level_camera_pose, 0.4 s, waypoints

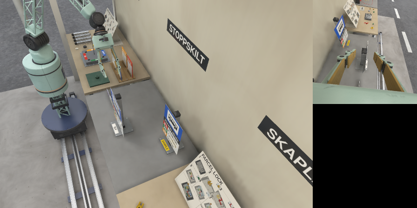R -256 891 1073, 28 74 -62, -91 -1 -42, 76. Base. Camera 1379, 3 74 67, 100 -4 0
R436723518528574438409499458076 B500500500

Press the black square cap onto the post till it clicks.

done
